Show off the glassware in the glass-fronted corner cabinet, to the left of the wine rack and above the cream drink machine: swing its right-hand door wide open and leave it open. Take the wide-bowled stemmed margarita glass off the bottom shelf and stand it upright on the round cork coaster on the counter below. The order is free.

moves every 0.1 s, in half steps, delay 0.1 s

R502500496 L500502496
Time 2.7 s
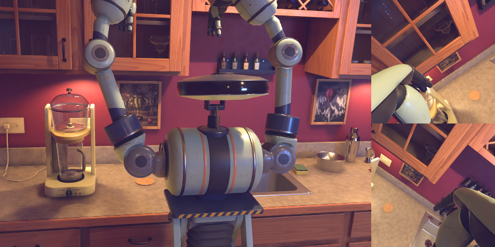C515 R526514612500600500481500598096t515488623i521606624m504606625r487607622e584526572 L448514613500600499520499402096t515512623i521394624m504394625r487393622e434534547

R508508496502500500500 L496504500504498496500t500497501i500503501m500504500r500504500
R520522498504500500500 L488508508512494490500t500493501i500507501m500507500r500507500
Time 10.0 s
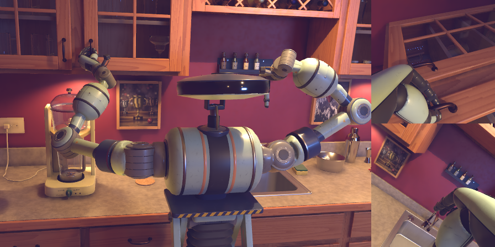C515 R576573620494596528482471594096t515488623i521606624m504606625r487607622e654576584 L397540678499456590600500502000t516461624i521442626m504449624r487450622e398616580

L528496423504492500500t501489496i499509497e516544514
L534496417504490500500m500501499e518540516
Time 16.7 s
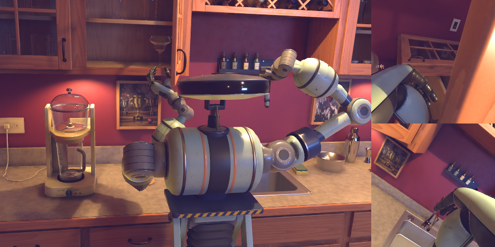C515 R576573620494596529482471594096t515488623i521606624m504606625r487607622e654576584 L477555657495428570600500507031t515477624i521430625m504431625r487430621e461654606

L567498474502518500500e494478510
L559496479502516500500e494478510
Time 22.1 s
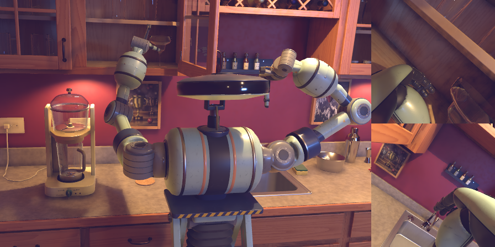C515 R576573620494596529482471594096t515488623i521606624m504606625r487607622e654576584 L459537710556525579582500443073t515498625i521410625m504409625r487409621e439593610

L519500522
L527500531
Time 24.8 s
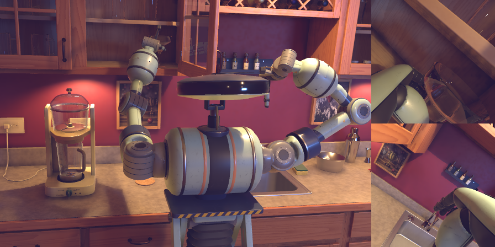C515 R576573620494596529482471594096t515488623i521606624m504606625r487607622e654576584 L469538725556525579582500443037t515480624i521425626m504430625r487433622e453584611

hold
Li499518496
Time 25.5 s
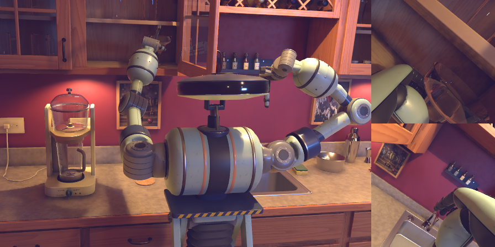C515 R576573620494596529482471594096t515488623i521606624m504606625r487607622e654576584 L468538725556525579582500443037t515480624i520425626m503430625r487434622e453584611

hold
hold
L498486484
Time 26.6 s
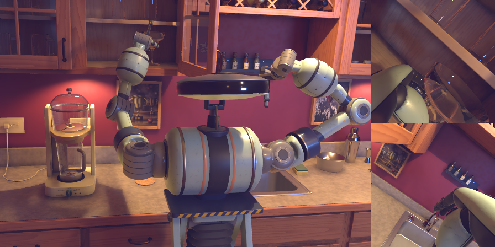C515 R576573620494596528482471594096t515488623i521606624m504606625r487607622e654576584 L460533703555524580582500443037t514480624i520425626m503430625r487434622e438591609

L500498400
L500508402
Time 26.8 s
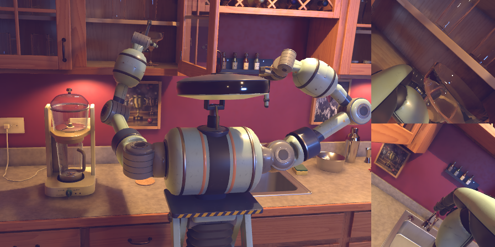C515 R576573620494596528482471594096t515488623i521606624m504606625r487607622e654576584 L460533693555524580582501443037t514480624i520425626m503430625r487434622e434594608

L500528412e462544489
L497560438
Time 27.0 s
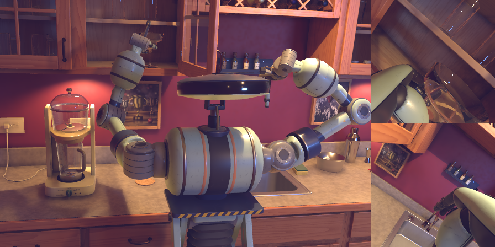C515 R576573620494596529482471594096t515488623i521606624m504606625r487607622e654576584 L460537684555524580582501443037t514480624i520425626m503430625r487434622e430598607

L499590462
L500606484
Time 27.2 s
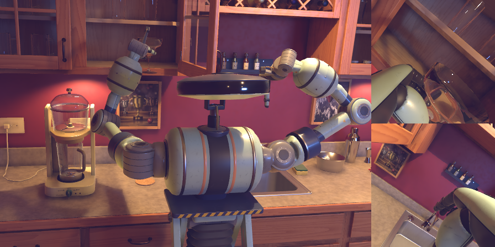C515 R576572620494596529482471594096t515488623i521606624m504606625r487607622e654575584 L460544682555524580582501443037t514480624i520425626m503430625r487434622e426606605

L502612494
L502614498t505478495i500518496m501506498e481602478
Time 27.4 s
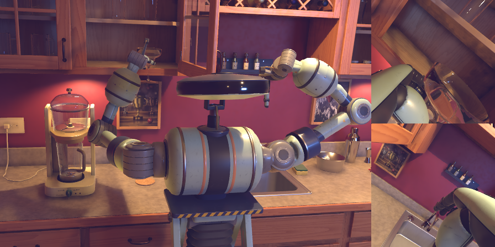C515 R576573620494596528482471594096t515488623i521606624m504606625r487607622e654576584 L460556682555524580582501443037t514480624i520425626m503430625r487434622e423617604

L500610496e479596469
L498610494
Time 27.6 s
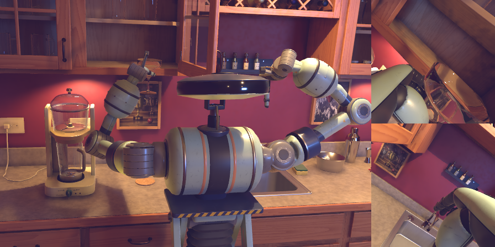C515 R576573620494596528482471594096t515488623i521606624m504606625r487607622e654575584 L460568682555524580582501443037t514480624i521425626m504430625r487434622e420627600

L498610494
L500610498
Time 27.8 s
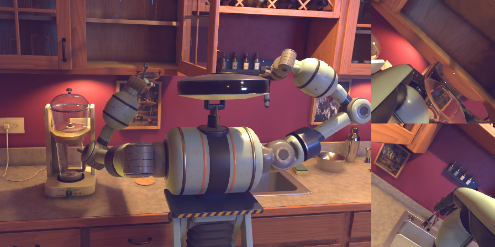C515 R576573620494596529482471594096t515488623i521606624m504606625r487607622e654575584 L459580681555524580582500443037t515480624i521425626m504431625r487434622e419636596

L500610502e497582458
L500610508e497576454
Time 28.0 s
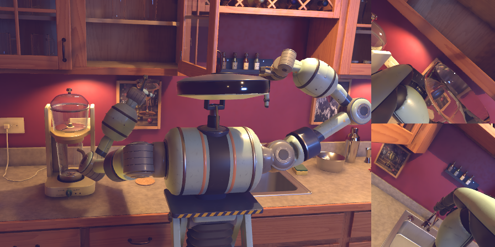C515 R576573620494596529482471594096t515488623i521606624m504606625r487607622e654576584 L459592682555524580582500443037t515480624i521425626m504431625r487434622e418645591

L496610512e501570454
L496608516e509564458
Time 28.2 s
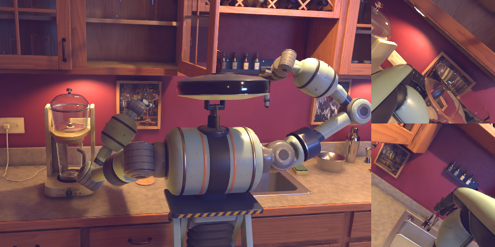C515 R576573620494596528482471594096t515488623i521606624m504606625r487607622e654575584 L459607684555524580582500443037t515480624i521425626m504431625r487434622e417653586

L494608520500498500500e513558462
L493608528e517552468
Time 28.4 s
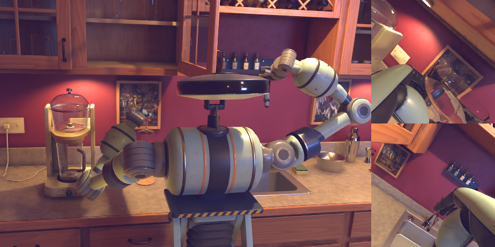C515 R576573620494596529482471594096t515488623i521606624m504606625r487607622e654575584 L458616686555524580583500444037t515480624i521425626m504431625r487434622e418659581

L493604534e521544476
L493602538e526536487
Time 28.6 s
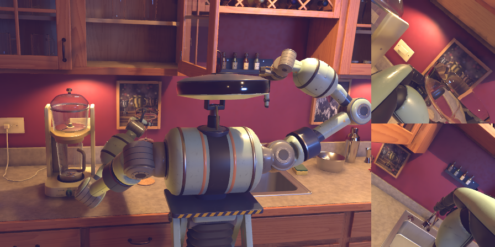C515 R576573620494596529482471594096t515488623i521606624m504606625r487607622e654576584 L457627690554524580583500444037t515480624i521425626m504431625r487434622e419664577

L491600542e530530493
L489598542e532526501
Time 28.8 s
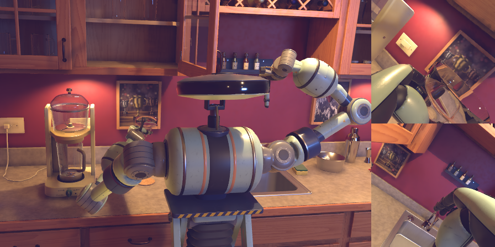C515 R576573620494596529482471594096t515488623i521606624m504606625r487607622e654575584 L456638695554524580583500444037t515480624i521425626m504431625r487434622e421668575

L491600542e536524507
L491600538e538522511
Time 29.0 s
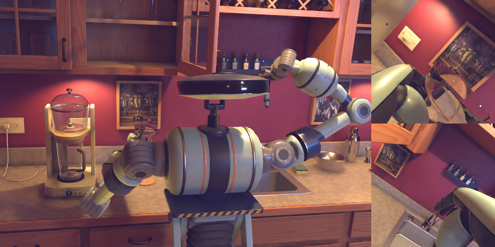C515 R576573620494596529482471594096t515488623i521606624m504606625r487607622e654576584 L455649700554524580583500444037t515480624i521425626m504431625r487434622e424671574

L493598532e540518513
L493592522e538516511
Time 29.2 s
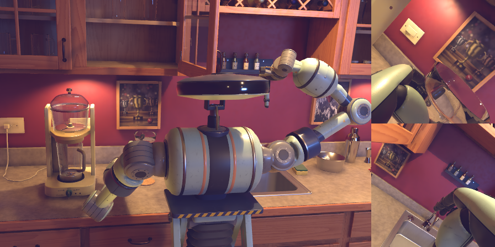C515 R576573620494596529482471594096t515488623i521606624m504606625r487607622e654576584 L454662705555524580583500444037t515480624i521425626m504431625r487434622e428674573

L498580510e536514511
L500564502
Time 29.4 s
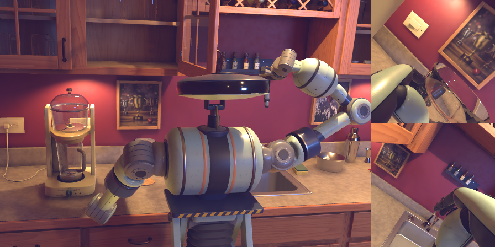C515 R576573620494596529482471594096t515488623i521606624m504606625r487607622e654575584 L454669706554524580583500444037t515480624i521425626m504431625r487434622e430676572

L500544498
L500522496
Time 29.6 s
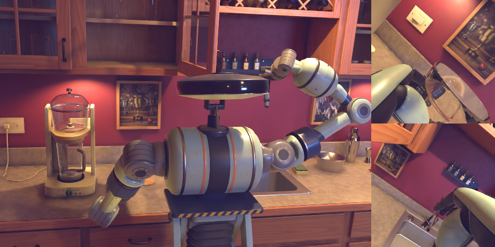C515 R576573620494596529482471594096t515488623i521606624m504606625r487607622e654575584 L453674706554524580583500444037t515480624i521425626m504431625r487434622e433678572

hold
hold
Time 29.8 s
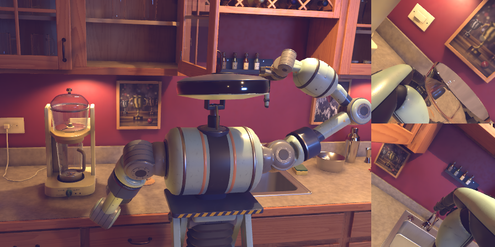C515 R576573620494596529482471594096t515488623i521606624m504606625r487607622e654575584 L454676706554524581583500444037t515480624i521425626m504431625r487434622e433678571

hold
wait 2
L502500500
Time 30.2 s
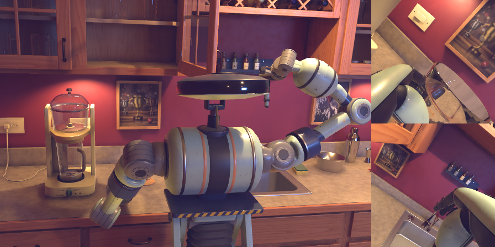C515 R576573620494596529482471594096t515488623i521606624m504606625r487607622e654575584 L453675706554524581583500444037t515480624i521425626m504431625r487434622e433678571

L504502504500500498500
L504504504
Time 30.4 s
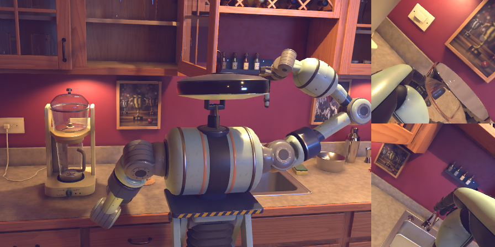C515 R576573620494596529482471594096t515488623i521606624m504606625r487607622e654575584 L454676707554524581583499444037t515480624i521425626m504431625r487434622e434678572

L504504504500500496500
L504506504
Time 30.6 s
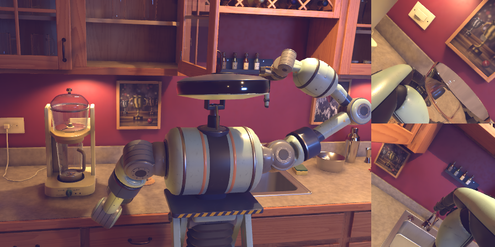C515 R576573620494596529482471594096t515488623i521606624m504606625r487607622e654575584 L454677707555523580583499444037t515480624i521425626m504431625r487434622e435678572

L504506504
L504504502500500498500
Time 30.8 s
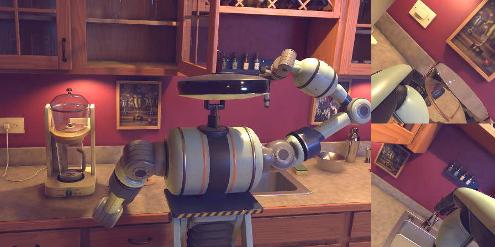C515 R576573620494596529482471594096t515488623i521606624m504606625r487607622e654575584 L454678708555523580583498444037t515480624i521425626m504431625r487434622e436678573

L504504502
L502504500
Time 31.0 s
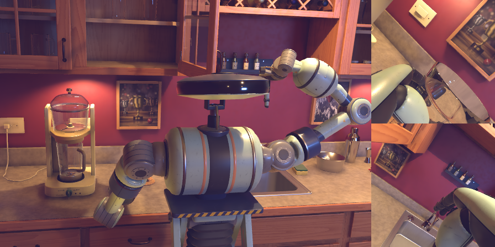C515 R576573620494596529482471594096t515488623i521606624m504606625r487607622e654575584 L455679709555523580583497444037t515480624i521425626m504431625r487434622e436678574

L500504498
L500504496
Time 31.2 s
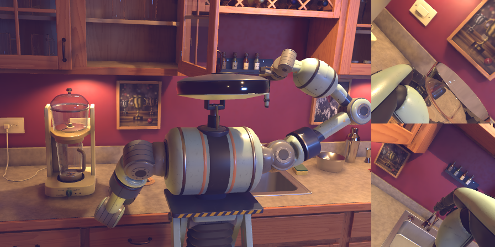C515 R576573620494596529482471594096t515488623i521606624m504606625r487607622e654575584 L455679709555523580583498444037t515480624i521425626m504431625r487434622e437678574

L502504494
L502504494
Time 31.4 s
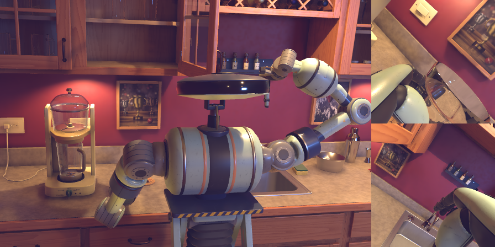C515 R576573620494596529482471594096t515488623i521606624m504606625r487607622e654575584 L455680709555523580583497444037t515480624i521425626m504431625r487434622e437679574

L500504496
L500504496
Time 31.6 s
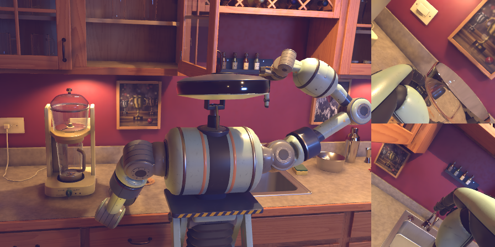C515 R576573620494596529482471594096t515488623i521606624m504606625r487607622e654575584 L455681709555523580583497444037t515480624i522425626m504431625r487434622e438679573

L500502496
L500506496
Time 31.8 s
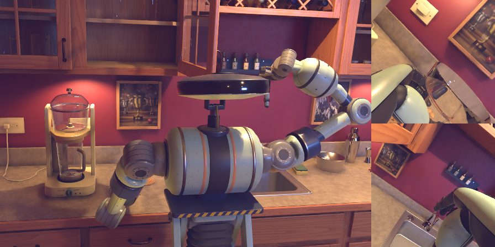C515 R576573620494596529482471594096t515488623i521606624m504606625r487607622e654575584 L455681709555522580583498444037t516480624i522425626m504432624r487434622e438679573

R500500496 L500496496
Li498519495m501503499
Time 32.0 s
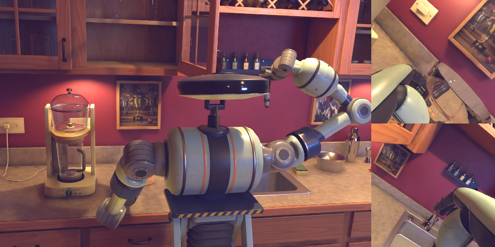C515 R576573620494596529482471594096t515488623i521606624m504606625r487607622e655576584 L455681709555523580583498444036t516480624i522425626m504432624r487434622e438679573

hold
hold
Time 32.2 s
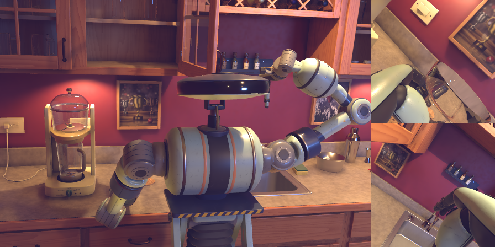C515 R576573620494596529482471594096t515488623i521606624m504606625r487607622e655576584 L455681709555523580583497444036t516480624i521426626m504432624r487434622e438679573

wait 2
Lt501488498i500510498m500502500
Lt500499500i500501500m500501500
